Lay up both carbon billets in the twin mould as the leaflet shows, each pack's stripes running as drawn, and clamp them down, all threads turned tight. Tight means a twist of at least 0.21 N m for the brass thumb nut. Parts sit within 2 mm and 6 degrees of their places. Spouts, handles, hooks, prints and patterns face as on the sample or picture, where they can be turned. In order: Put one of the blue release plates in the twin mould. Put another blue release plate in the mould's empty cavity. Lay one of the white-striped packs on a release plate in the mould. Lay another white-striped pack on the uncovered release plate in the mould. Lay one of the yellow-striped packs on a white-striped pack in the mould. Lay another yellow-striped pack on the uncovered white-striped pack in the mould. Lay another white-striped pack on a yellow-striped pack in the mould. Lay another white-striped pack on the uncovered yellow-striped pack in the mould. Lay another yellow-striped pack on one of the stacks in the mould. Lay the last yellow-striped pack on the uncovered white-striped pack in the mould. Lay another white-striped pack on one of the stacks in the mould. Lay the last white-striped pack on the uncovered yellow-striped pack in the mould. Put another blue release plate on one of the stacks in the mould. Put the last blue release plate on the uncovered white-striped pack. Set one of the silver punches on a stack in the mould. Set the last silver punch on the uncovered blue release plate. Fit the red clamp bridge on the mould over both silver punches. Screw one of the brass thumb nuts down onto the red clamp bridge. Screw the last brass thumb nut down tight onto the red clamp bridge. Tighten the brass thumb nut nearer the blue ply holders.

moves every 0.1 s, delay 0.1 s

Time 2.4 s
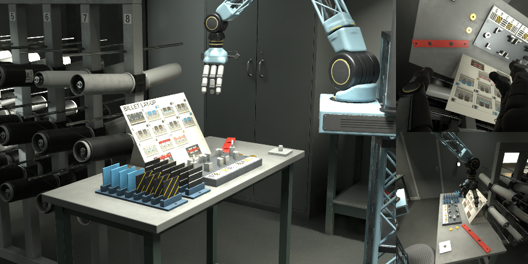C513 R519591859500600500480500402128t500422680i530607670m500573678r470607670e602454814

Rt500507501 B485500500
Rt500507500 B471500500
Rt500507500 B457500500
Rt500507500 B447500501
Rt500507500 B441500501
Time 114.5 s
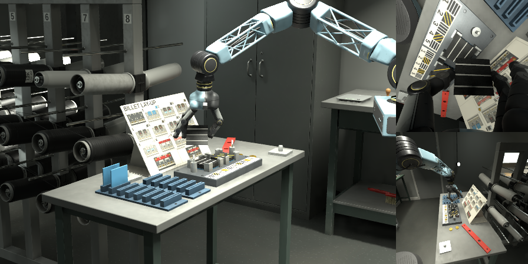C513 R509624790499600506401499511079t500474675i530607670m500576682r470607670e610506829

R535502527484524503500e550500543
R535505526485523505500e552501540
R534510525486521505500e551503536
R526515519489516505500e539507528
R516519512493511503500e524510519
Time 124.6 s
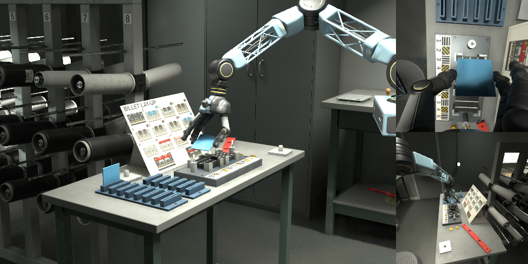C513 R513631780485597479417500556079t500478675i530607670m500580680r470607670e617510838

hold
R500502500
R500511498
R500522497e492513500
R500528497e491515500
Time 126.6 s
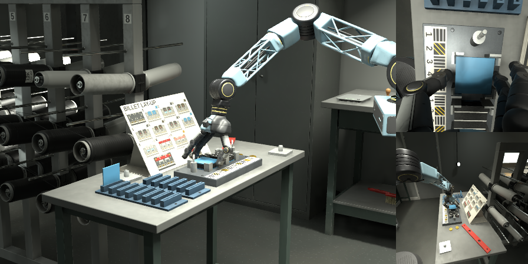C513 R514649780485597479418499557092t500464674i530607670m500579682r470607670e611519838

Rm500506499
Rt500504500m500512496
Rm500513495
Rt500501500m500505497
Rm500503498
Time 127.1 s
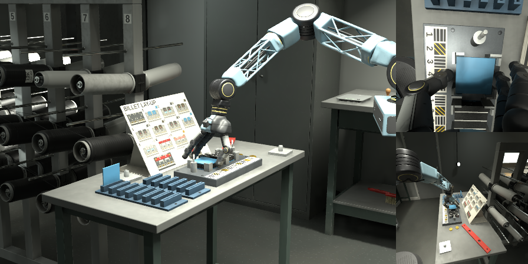C513 R514649780485597479418499557100t500469675i530607670m500592679r470607670e611519838

Rt500500501m500501499
R500497500m500499500
R500485500m500498500
R497471498500497499500m500498500
R488458493503489498500m500498500e497487491
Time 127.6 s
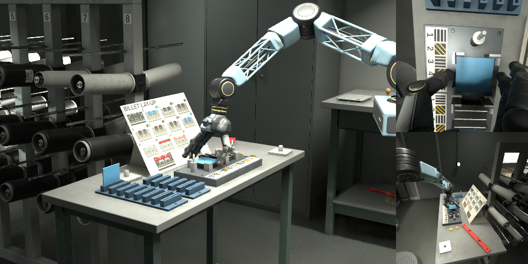C513 R514645780485597479417499556098t500469676i530607670m500590678r470607670e613516838

R476454488507480496500e483492480
R465464482511473495500e466501467
R459479478513469495500e455510457
R457492477515467496500e451515450
R455496476516467498500e455513446
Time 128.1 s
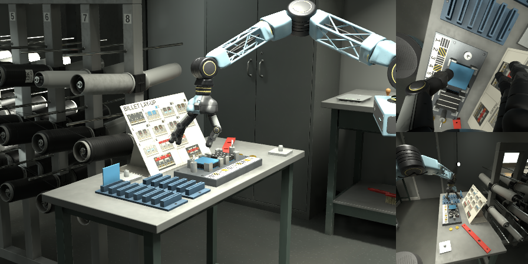C513 R498628773498600492401499517097t500469676i530607670m500589678r470607670e596518821

R453499475518467501500e458512443
R450499473519467504500e462510441
R446500470520467506500e467510439
R441500469521467509500e472510440
R438500468521468512500e476510442
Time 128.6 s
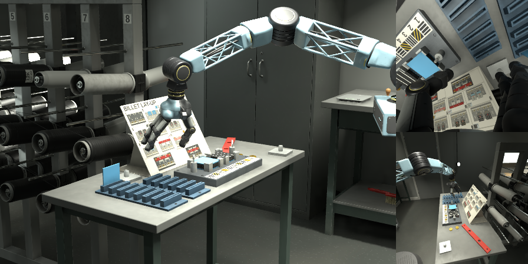C513 R472628760490597521409500458097t500469676i530607670m500589678r470607670e577524791

R438500468520471515500e481510448
R438501468518475517500e483515452
R439505469517479518500e486520455
R446518473514484517500e486529458
R457532477511488514500e488537463
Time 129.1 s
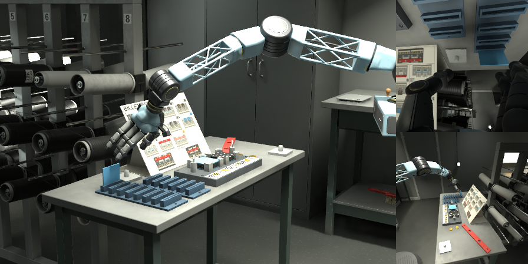C513 R440629744454580538437500423097t500469676i530607670m500589678r470607670e568535765

R472542486507493510500e491539472
R486545493504496506500e494536483
R495538497
R499529500500499502500
R500516500
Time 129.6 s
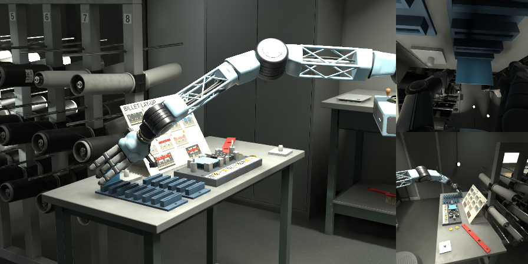C513 R429648738442571540443501418097t500469676i530607670m500589678r470607670e565552756

hold
hold
hold
Rt500504500m500500499
Rm500491503
Rm500484505
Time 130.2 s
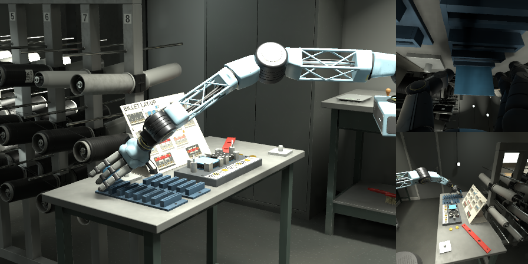C513 R429651738442571540444500417092t500471676i530607670m500586678r470607670e565553756

Rt500502500m500484505
Rm500484504
Rt500503499m500484503
Rt500505498m500484503
Rt500507498
Rt500509497
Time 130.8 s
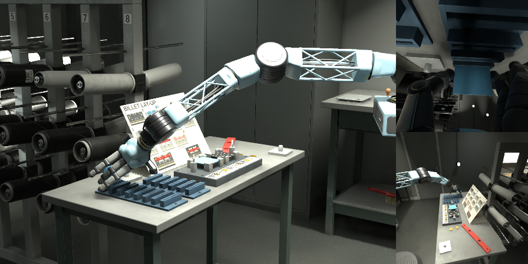C513 R429651738442571539444500417080t500472676i530607670m500575682r470607670e565553756

Rt500510497
Rt500511497
hold
R500497500
R500486500
R501471501
R506454504499501499500e504467514
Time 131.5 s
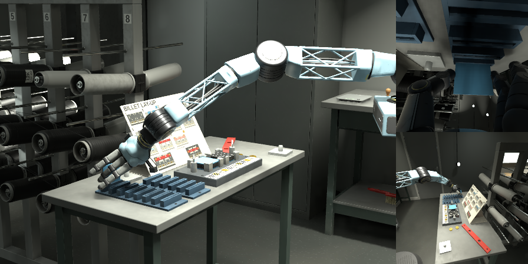C513 R429645738441571540444500417079t500474676i530607670m500576682r470607670e565548757

R514448508498502497500e507459521
R527454519495505493500e511456532
R541467528492508489500e515458541
R550481535490511487500e517465546
R555491538488514487500e518473548
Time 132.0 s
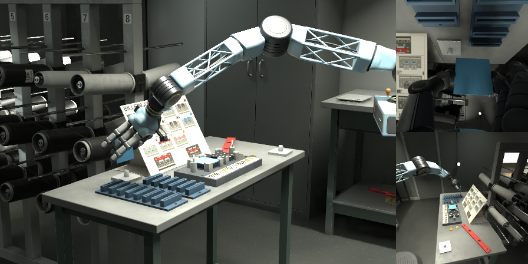C513 R445626749455581537436500423079t500473676i530607670m500576682r470607670e572526775

R557497539487517487500e519479547
R558499540486519487500e521483547
R558499540485522487500e523486547
R558498540485524489500e525489549
R557498540484526490500e529490551
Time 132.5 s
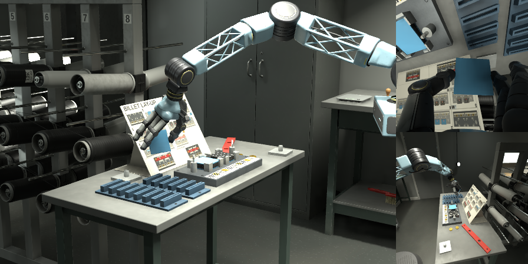C513 R476625769484595526413499450079t500473676i530607670m500576682r470607670e584516800

R556499539483527492500e533491552
R553499537484528494500e537492552
R551500535484528495500
R548499533485528497500
R546499532486528499500e547492545
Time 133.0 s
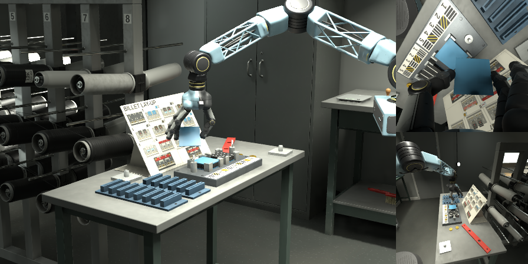C513 R503624788499600502400499497079t500473676i530607670m500576682r470607670e604510826

R544499530486527501500
R543501529486527502500
R542505528487528503500
R540510526488528503500e552494532
R530516519491521503500e538501524
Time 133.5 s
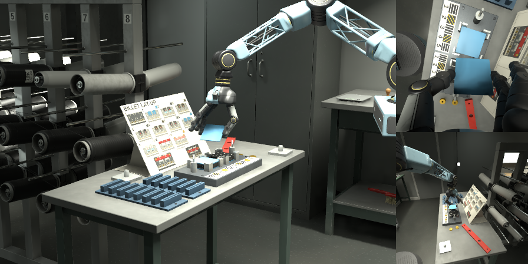C513 R525626802490598482411499546079t500474676i530607670m500576682r470607670e631504845

R518519512495512502500e521505515
R507513504498505501500
R502505501
hold
hold
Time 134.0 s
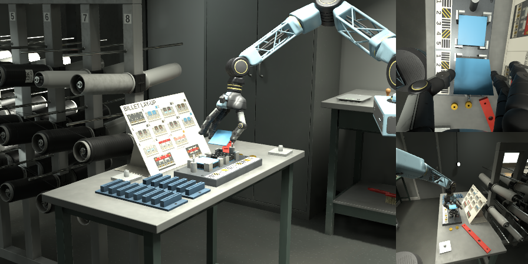C513 R530631805485597478417500556079t500474676i530607670m500576682r470607670e637506849

R499512499500501500500
R499523498
R499528498e490514502
R500525499e491514502
R502521501e494511502
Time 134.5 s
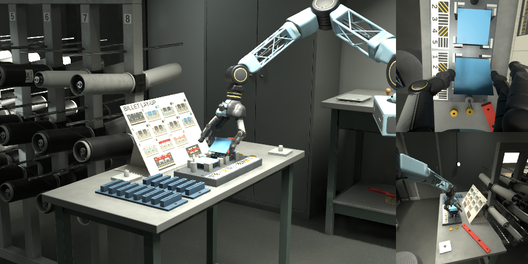C513 R530641805485597478417500556079t500474676i530607670m500576682r470607670e633511850

R502518503e497509502
R501514503e498507502
R501512501e497506501
Re498503500
hold
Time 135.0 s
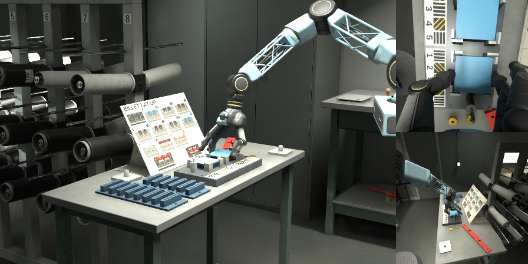C513 R530648806485596478417500556079t500474676i530607670m500576682r470607670e631515850

R500500500
hold
Rt500492500m500503500
Rt500487500m500502501
Rt500485499m500501501
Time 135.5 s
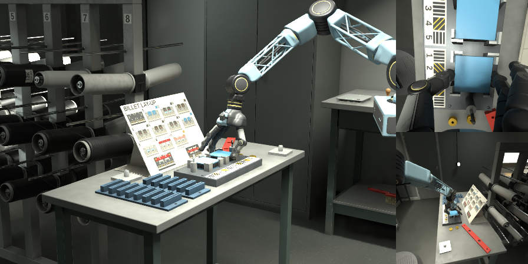C513 R530648806485597479417500556087t500468676i530607670m500578683r470607670e631515850

Rt500492500m500505499
Rt500502500m500505497
Rt500506501m500506497
Rt500506500m500506496
Rm500503497
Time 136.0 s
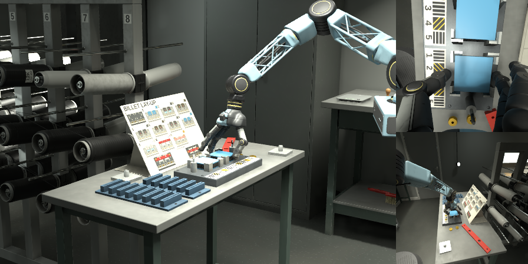C513 R530648806485597479417500556096t500465676i530607670m500584680r470607670e631515850

hold
Rm500499499
hold
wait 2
R502486501t500488495i500518487m500496500r500518487
R506472505501501500500t500492490m500493500e514482500
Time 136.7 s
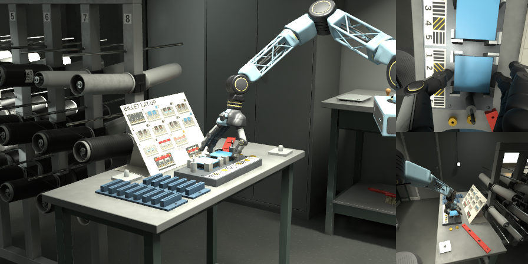C513 R530647806485597479417500556095t500465675i530611667m500583678r470612667e632514850

R519465517502500499500t500497485m500490500
R532469530503500498500t500505486m500490500
R544484541504500496500t500506491m500490500e539478506
R549499545505500496500m500489500e539486509
R551508547505500496500m500489500e536491509
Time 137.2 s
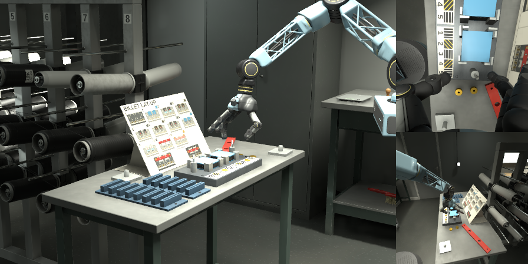C513 R548635822488598485418499557078t500466659i530624657m500567678r470625657e650502853

R551509548505499495500m500489500e534491507
R552509548505499495500m500489500e533492505
R551510547505500496500t500499502m500489500e532492504
R551510547505500496500t500493509m500489498e531493503
R550511545505500496500t500489511m500489493e528495503
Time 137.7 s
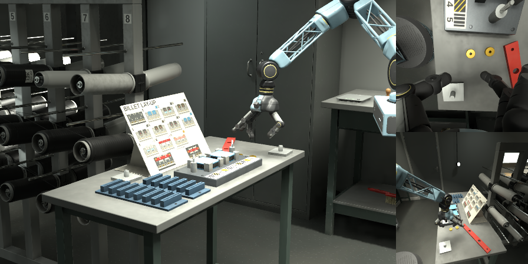C513 R575641848495600494417499556062t500465661i530624657m500549677r470625657e668497856

R545516541505500496500t500491509m500489488e521500504
R536522534504500496500m500490485e512505505
R523527522503500497500m500490489e503512507
R512526511t500507496i500499501m500495501r500499501
R504516504t500502497i500500499m500500499r500500499
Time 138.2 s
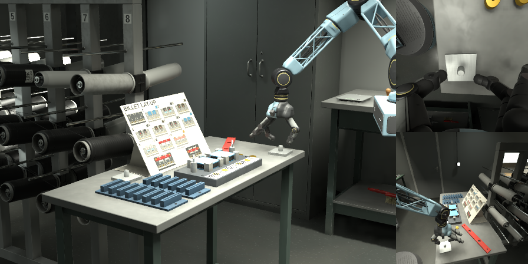C513 R591652863500600499417500556052t500457668i530624657m500533662r470625657e675501859

Rt500504492m500498498
Rt500503492i500501499m500499496
R500499499t500503493r500503497
Rt500503497
Rt500502499
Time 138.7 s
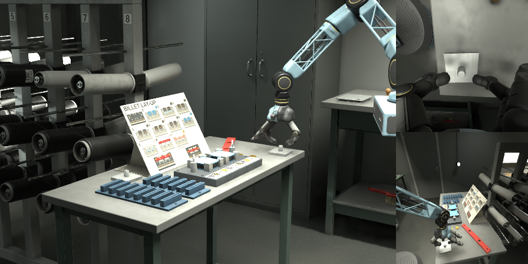C513 R592654863500600500417500556045t500464658i530622659m500532660r470620661e674502859

Rt500500502m500497499
R499502499t500504501i500499500m500490497r500502499
R499506499t500501500i500502498m500498501r500504496
R499511499501499500500t500504499m500497501r500504496
R500513499t500506500m500496502
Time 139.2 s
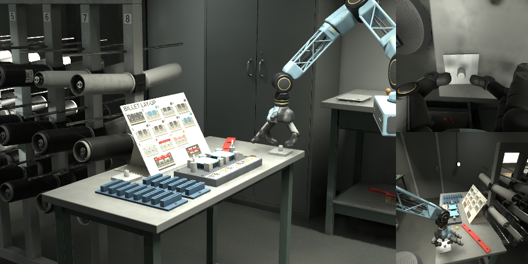C513 R591656863500600500417500555037t500466658i530620661m500527660r470623658e672503860

R500512499500500500500t500510500m500492501
R500509500t500511500m500490500
R500505500t500511500m500495500
R500502500t500509500m500495500
Rt500501497i500502499m500491496r500497503
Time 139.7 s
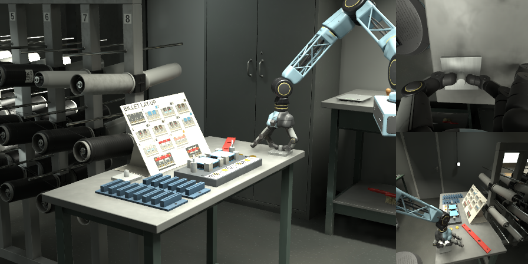C513 R591660863500600500417500555016t500479659i530621660m500518661r470624657e670505860

Rt500505494i500498502m500481489r500493506
Rt500510491i500494505m500475483r500493506
R498492498i500492506m500479486r500492506e503497499
R496479494t500515493i500492506m500477487r500492506e505489495
R489469484t500514494i500492506r500492506e498480489
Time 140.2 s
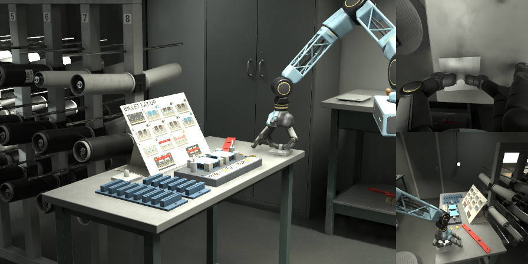C513 R591657862500600500417500556013t500478656i530614666m500515659r470614665e671504860

R479465470500501500500t500513494i500492505r500492505e489476485
R470467458t500512494m500479487r500492505e479477483
R464472451500502500500t500511495m500480489r500492505e470482482
R460477450t500510495i500495503m500482490r500492505e465487482
R456478452500502500500t500509496i500494503m500483491e463491482
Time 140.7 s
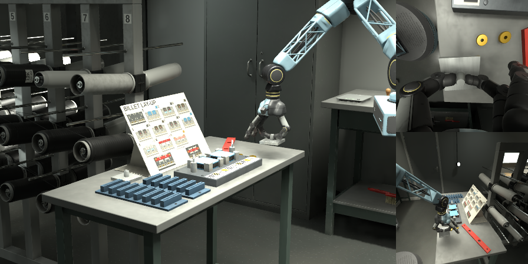C513 R575641841500600501418499558014t500478657i530605672m500515660r470602673e660493851

R452479455i500494503m500484491r500497501e462496484
R448479460499502500500t500508496i500496502e461500484
R445480464i500496502m500485491r500499500e460503484
R442480468500501500500m500485492r500497501e459507484
R441483471500501501500r500496502e459510485
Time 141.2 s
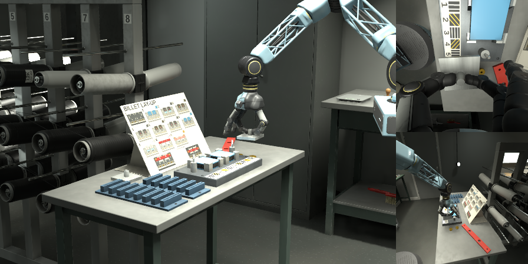C513 R547631820501600500420500560014t500478657i530597676m500515660r470598675e638493842

R441487472500502501500t500508497i500498500e458514484
R449501476
R462520482
R478532491500500501500
R491531498t500508496m500486492e485522502
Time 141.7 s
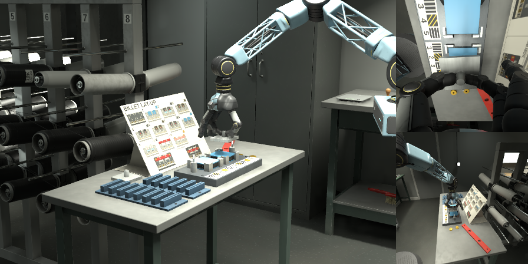C513 R524635809501600500421501562014t500477658i530595676m500515660r470595677e618503835

R499521500i500500501
R502509501
hold
hold
hold
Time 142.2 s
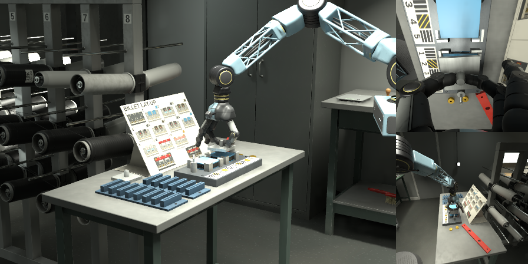C513 R524641809500600500421500562014t500477658i530595677m500515660r470595677e617507836

hold
R500503500501502501500
R501506500502503502500
R501509499
R500509499
R500508500
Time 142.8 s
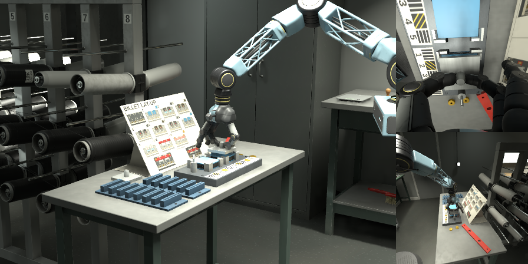C513 R524644809498600502423497564014t500477658i530595677m500515660r470595677e615507835

R500506500
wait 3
R500500500t500506498m500489494
Rt500502499m500496498
Rt500499500m500500501
R500501500500501500500m500501500
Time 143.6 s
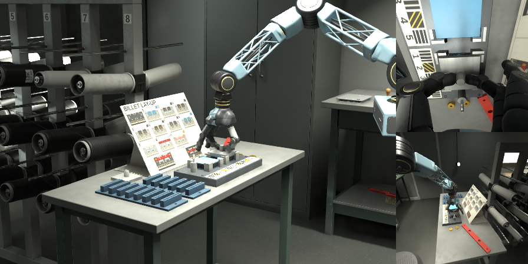C513 R524646809498600502423497564017t500476658i530595677m500516661r470595677e615508835

Rt500499500
Rt500499500m500501499
R500500500t500497500m500502500
Rt500494500i500510495m500507499r500510495
Rt500495500i500517491m500507500r500517491
Rt500499500i500521487m500505500r500521487
